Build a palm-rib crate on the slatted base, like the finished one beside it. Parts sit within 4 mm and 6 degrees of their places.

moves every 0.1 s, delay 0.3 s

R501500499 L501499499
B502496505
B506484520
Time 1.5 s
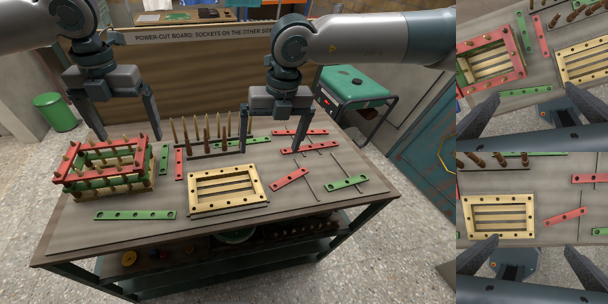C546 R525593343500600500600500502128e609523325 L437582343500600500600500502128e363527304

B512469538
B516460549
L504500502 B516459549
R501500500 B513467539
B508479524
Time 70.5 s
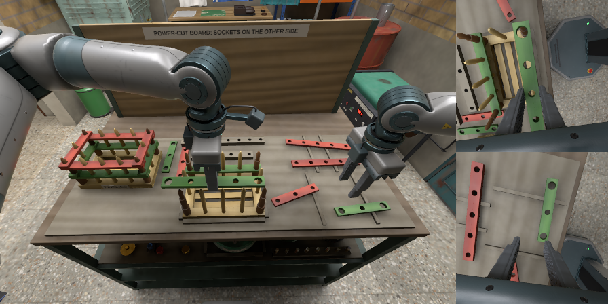C547 R586621328506600501509500400046e648540282 L490600319499600501501501400028e402533330

R513506494
R505503497
hold
hold
hold
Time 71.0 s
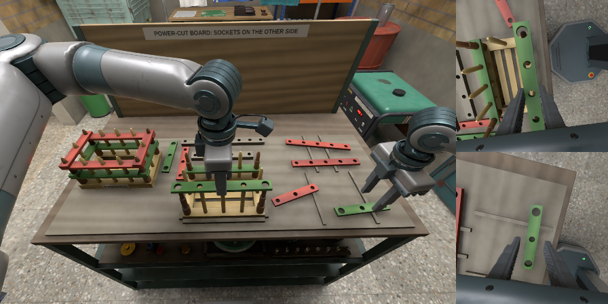C547 R601628323507600501510500400046e656546265 L493603319500600501502501400028e406535332

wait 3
R497500500
hold
R498500499
hold
hold
R498501498 L499501499
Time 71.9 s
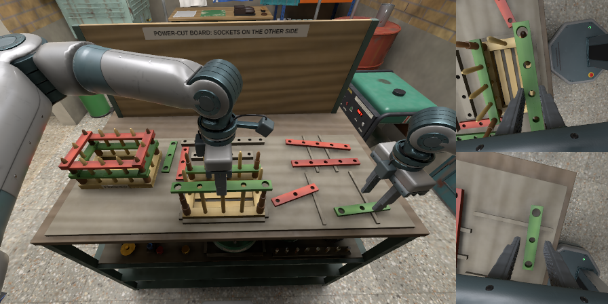C547 R601628323507600501510500400046e656546265 L493603319500600501502501400028e407535332

R497511498500499499500 L499503499
R496522497 L500506499
R496529498 L500511499
R497529498 L500515499
R498524499e496506508 L499517499
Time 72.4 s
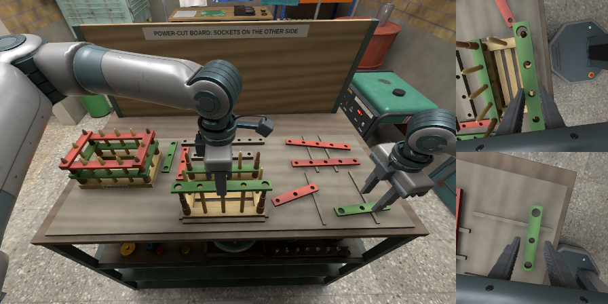C547 R601630323508600501510500400046e656547265 L493604320500600501502501400028e407536332

R498519498e498502506 L499518499500500500500
R498511498e498502506 L499518498
L499518498
L499512498
hold
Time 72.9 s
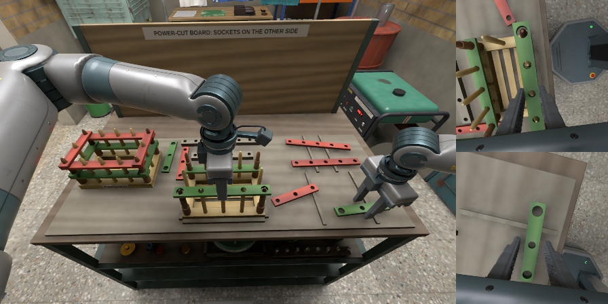C547 R600640323508600501510500401046e655549267 L493610320500600500502500400028e407539333

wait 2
L499501499
L499502499
L499503499
L499504498
L499506498e510504503
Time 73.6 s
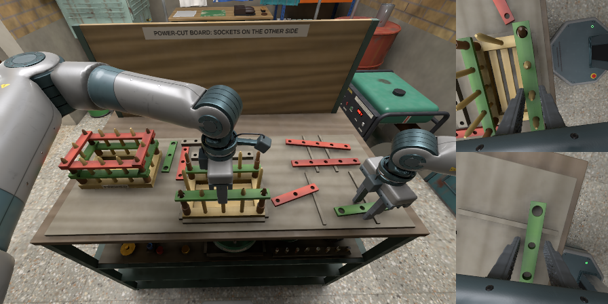C547 R600641323508600501510500401046e655549268 L493614320500600500502500400028e407543333

L499507498
L499507499
L499508499
L499507499
L499507499
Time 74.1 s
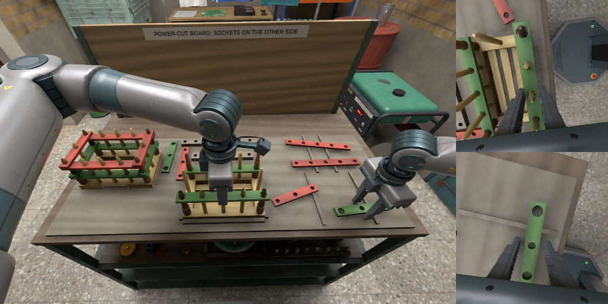C547 R600641323508600501510500401046e655549268 L493616319500600500502500400028e407544333

L499507498
L499507498
L499507498
L499507499
L499507499
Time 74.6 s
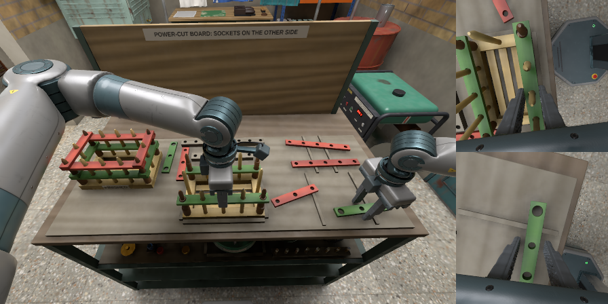C547 R600642323508600501510500401046e655549268 L493619320500600500502500400028e407546333

L499508499
L499508499
L499507499
L499507499
L499507498
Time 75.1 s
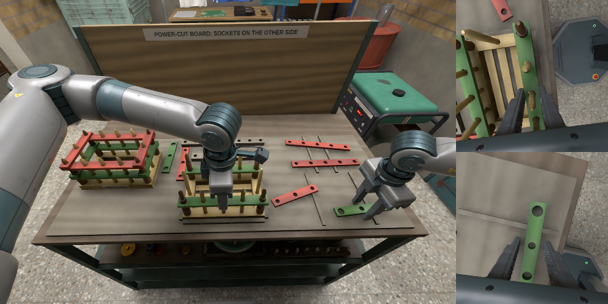C547 R600642323508600501510500401046e655549268 L493623320500600500502500400028e408548333

L499507498
L499507498
L499507499
L499508499
L499507499
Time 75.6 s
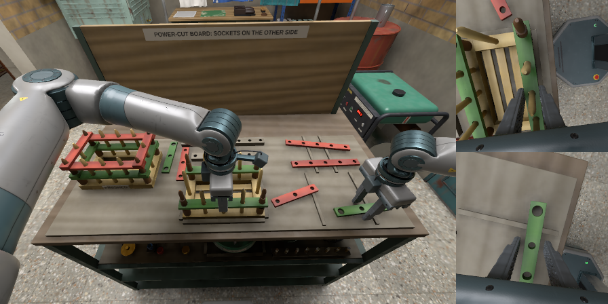C547 R600642323508600501510500401046e655549268 L493625320500600500502500400028e408550333

hold
hold
hold
R499501499500500500460 L499502498500501500518
R499501499500500500460
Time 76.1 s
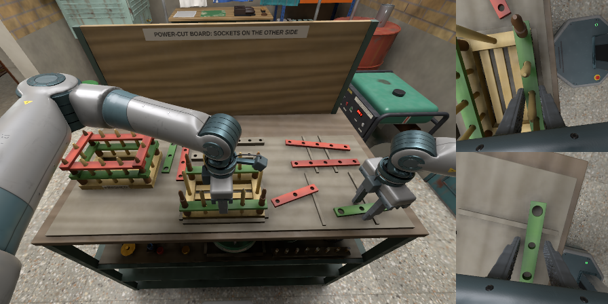C547 R600642323508600501510500401046e655549268 L493628320500600500502500400028e408552333

R498500499500500500460
R498500499500500500490
R497491499500496500490 L499488499
R494474499499488500490 L499466499
R485463501498481501500 L499445499
R471461503498478501500 L499435498
